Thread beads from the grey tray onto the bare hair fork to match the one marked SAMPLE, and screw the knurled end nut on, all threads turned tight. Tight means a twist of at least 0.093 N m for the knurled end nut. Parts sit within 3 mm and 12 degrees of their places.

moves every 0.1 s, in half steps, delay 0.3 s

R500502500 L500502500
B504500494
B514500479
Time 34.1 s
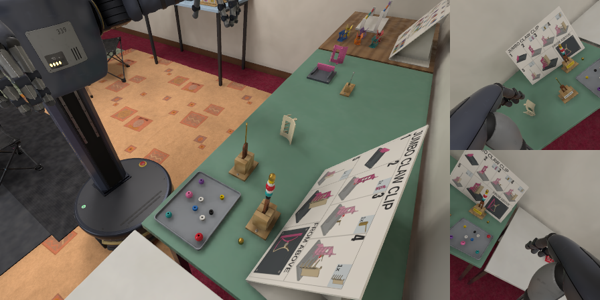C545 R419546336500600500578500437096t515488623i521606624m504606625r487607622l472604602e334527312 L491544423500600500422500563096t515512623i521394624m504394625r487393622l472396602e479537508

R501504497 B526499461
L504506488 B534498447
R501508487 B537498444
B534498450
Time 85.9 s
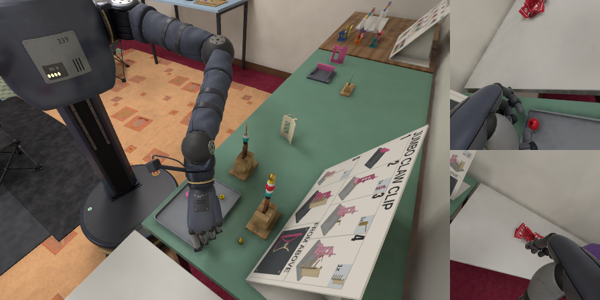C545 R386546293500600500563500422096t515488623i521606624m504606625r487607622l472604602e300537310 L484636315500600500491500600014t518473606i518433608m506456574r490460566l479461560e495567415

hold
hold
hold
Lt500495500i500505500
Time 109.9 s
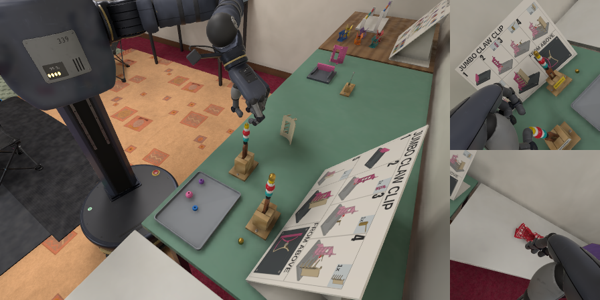C545 R386546293500600500563500422096t515488623i521606624m504606625r487607622l472604602e300537310 L512590368500600500433501574013t518473606i518433608m506457571r490459561l478460556e504545467

L457530404500512500500r500500502
L468546404500514500500r500500502l500500502
L478560406499514499500e488516416
L492572412499514499500r500501501e485522424
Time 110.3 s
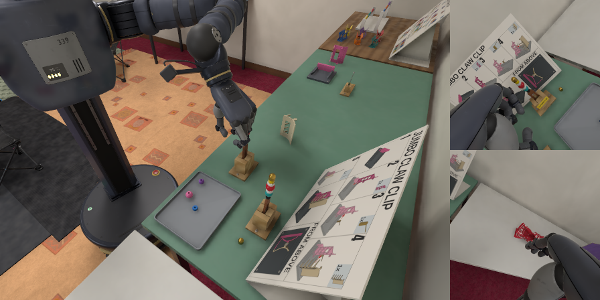C545 R386546292500600500563500422096t515488623i521606624m504606625r487607622l472604602e300537310 L501593347500600501438499578013t518473606i517433608m506457574r490459564l478460558e505545445

L503580421497514500500r500501501l501501501e483534431
L511588427497514500500e481542436
L517588433499510499500
L522588441499506499500
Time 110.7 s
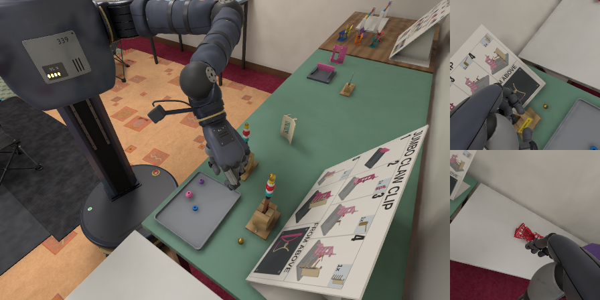C545 R386546292500600500563500422096t515488623i521606624m504606625r487607622l472604602e300537310 L499607328500600501447499585013t518473606i517433608m506457574r490459565l478460559e501550427

L527584453
L534576469
L537566484
L534552498
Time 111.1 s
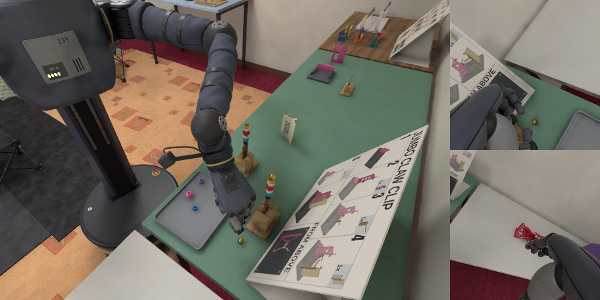C545 R386546292500600500563500422096t515488623i521606624m504606625r487607622l472604602e300537310 L503625315500600501451499587013t518473606i517433608m506457574r490460566l479461560e496561415

L528538507
L515522505
hold
hold
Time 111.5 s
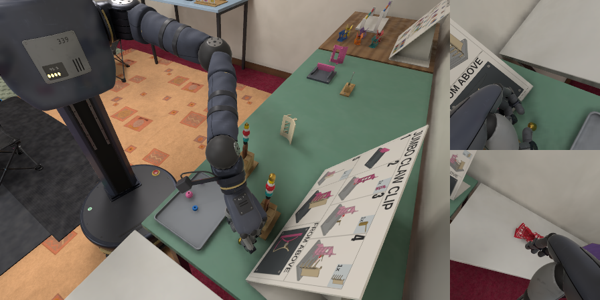C545 R387546292500600500563500422096t515488623i521606624m504606625r487607622l472604602e300537310 L509636313500600500451500587013t518473606i517433608m506457574r490460566l479461560e493567412

hold
L500516500e499496496
L499528501
L499530501
L501526501
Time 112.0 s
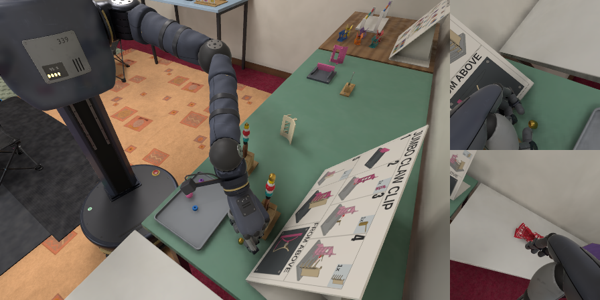C545 R386546292500600500563500422096t515488623i521606624m504606625r487607622l472604602e300537310 L510637313501600500451500587013t518473606i517433608m506457574r490460566l479461560e493568412

L501516501
L500508500
hold
hold
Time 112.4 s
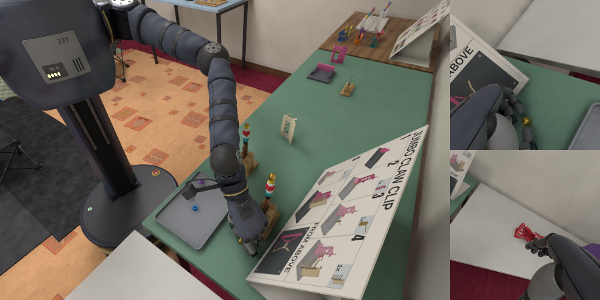C545 R386546292500600500563500422096t515488623i521606624m504606625r487607622l472604602e300537310 L510642313500600500451500587013t518473606i517433608m506457574r490460566l479461560e492570411

Lt500496500i501504500
Lt500495500i501505500
hold
Li500505500
Li500505500
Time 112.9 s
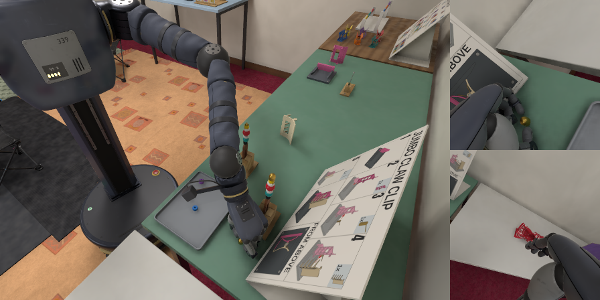C545 R386546292500600500563500422096t515488623i521606624m504606625r487607622l472604602e300537310 L510643313500600500451500587010t518471606i518435608m506457574r490460566l479461560e492571411

Lt500499500i500505500
Lt500498500i500502500
Lt500500499i500501499
Lt500497498i500503498m500500498r500500498l500500498
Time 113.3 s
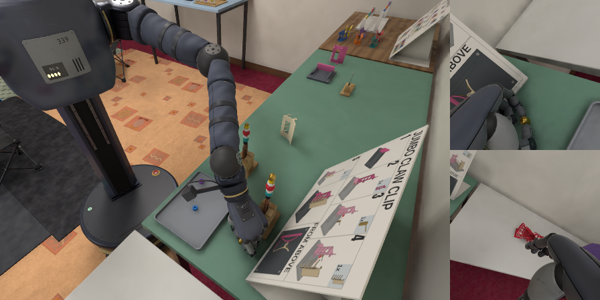C545 R386546292500600500563500422096t515488623i521606624m504606625r487607622l472604602e300537310 L510643313500600500451500587004t518468606i518441608m506457574r490460566l479461560e492570411

Li501504497m500500497r500500497l501500497
L500498500t501496499i501505498m500500497
L494480500m500500497r500500497l501499497
L489456500m500500497r500500497
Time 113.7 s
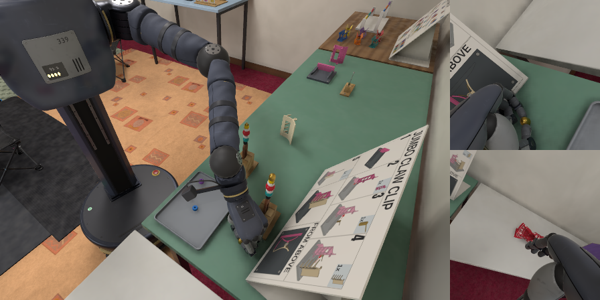C545 R386546292500600500563500422096t515488623i521606624m504606625r487607622l472604602e300537310 L510643313501600500451500587003t518467606i518442607m506457573r490460565l479461559e492570411

L473432503t500496498m500500497l500500498
L460418510m500500497r500500497l500500498e520446522
L461412525e524440529
L466412540t500497499m500500497r500499497l500499498e527442543
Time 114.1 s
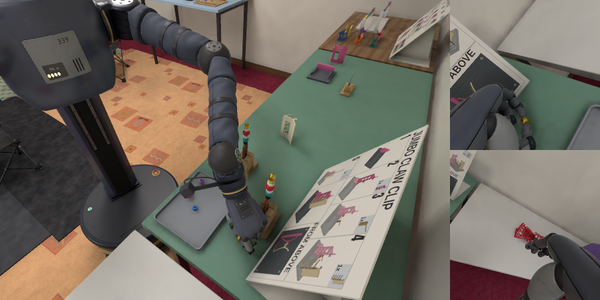C545 R387546292500600500563500422096t515488623i521606624m504606625r487607622l472604602e300537310 L508636313501600500451500587002t518467606i519442608m507456569r490460561l479460555e494566413

L475414553501498501500e528446553
L483416562501494501500
L489420568501490501500m500499498r499499498l500499498
L493424572501488501500
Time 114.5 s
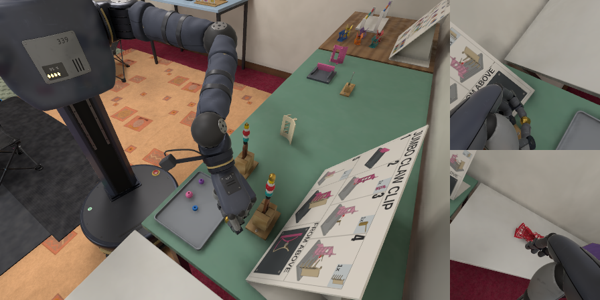C545 R386546292500600500563500422096t515488623i521606624m504606625r487607622l472604602e300537310 L500617319501600499451501587002t518466606i518442608m507456566r490459558l479460553e499555422

L501432578501486501500
L511442585501486501500m500499499r500498499
L522456591501486501500e510470581
L533468595501486501500
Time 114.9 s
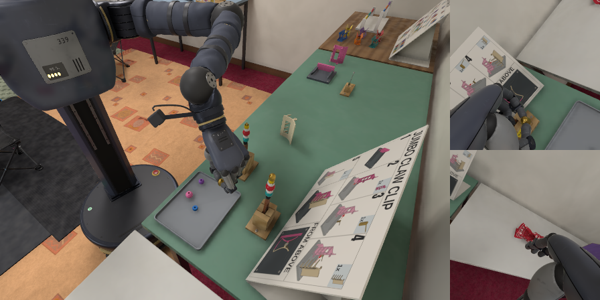C545 R386546292500600500563500422096t515488623i521606624m504606625r487607622l472604602e300537310 L498600334501600499444501583002t518466606i518442608m507456563r490459556l478459551e504547436

L542484595501486501500
L547496592503488500500
L549504585
L544506577501496501500
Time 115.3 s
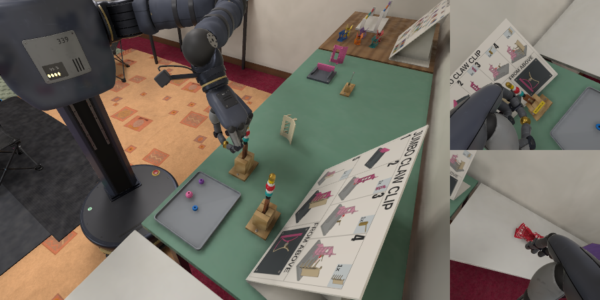C545 R386546292500600500563500422096t515488623i521606624m504606625r487607622l472604602e300537310 L503591353500600499436501577003t518466606i518442608m507455563r490457556l478459551e505544455

L535506558
L523504539
L511504517
hold
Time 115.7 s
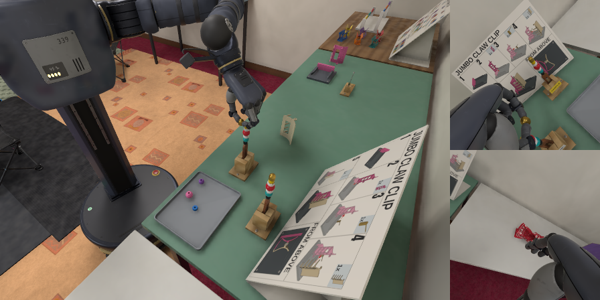C545 R387546293500600500563500422096t515488623i521606624m504606625r487607622l472604602e300537310 L513591371500600500432500573003t518466606i518442608m507455563r490457556l478459551e504547471

L500502500
hold
L500504500
L501512501
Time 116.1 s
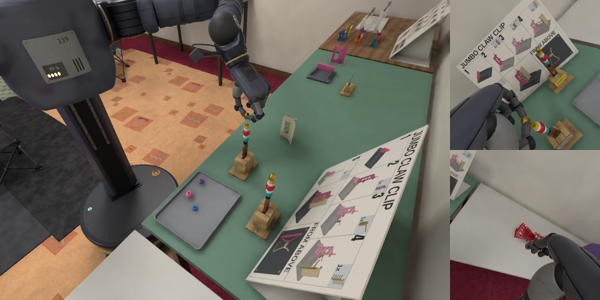C545 R386546292500600500563500422096t515488623i521606624m504606625r487607622l472604602e300537310 L515591374500600500432500573003t518466606i518442608m507455563r490457556l478459551e503547473

L501522501
L501524501
L501520501
L500514500
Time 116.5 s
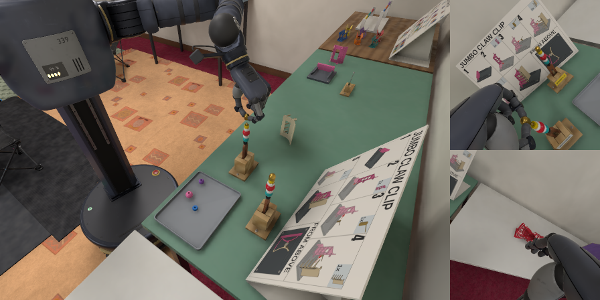C545 R386546292500600500563500422096t515488623i521606624m504606625r487607622l472604602e300537310 L515593374500600500432500573003t518466606i518442608m507455563r490457556l478459551e503548474

L500510500
L499508499
hold
hold
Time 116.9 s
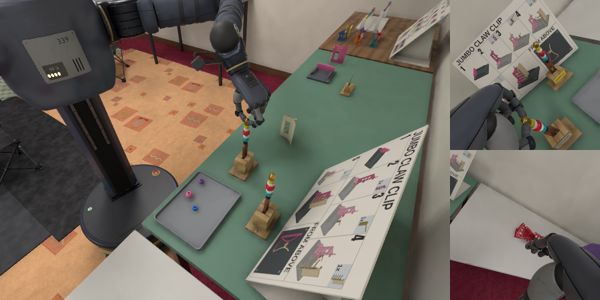C545 R386546292500600500563500422096t515488623i521606624m504606625r487607622l472604602e300537310 L515596374500600500432500573003t518466606i518442608m507455563r490457556l478459551e503549474

hold
L500502500500516500500
L500504500500532500500e495492515
L501504501500550500500
L500502500500564500500
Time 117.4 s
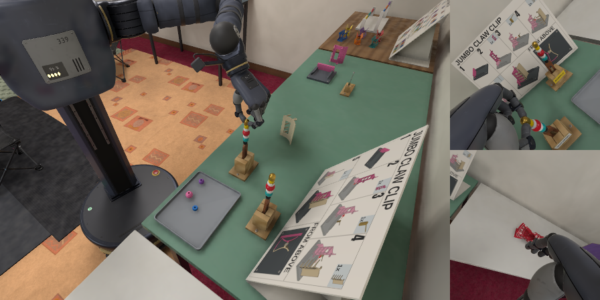C545 R386546292500600500563500422096t515488623i521606624m504606625r487607622l472604602e300537310 L515597374500600500433500574003t518466606i518442608m507455563r490457556l478459551e503549474

L501504499500574500500
L501504499500580500500
L500502497500586500500
L500502497500590500500
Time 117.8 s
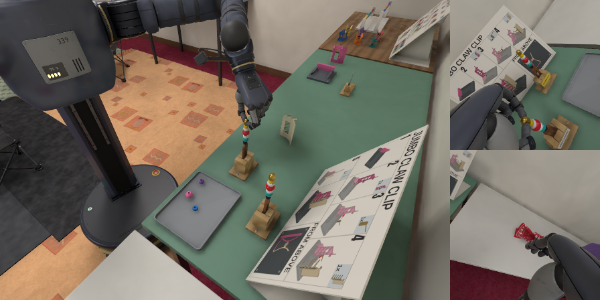C545 R386546293500600500563500422096t515488623i521606624m504606625r487607622l472604602e300537310 L515597374500600501467500594003t518466606i518442608m507455563r490457556l478459551e502549477

L499504499500594500500
L497504497500600500500
L496504498500604500500
L496504498500606500500
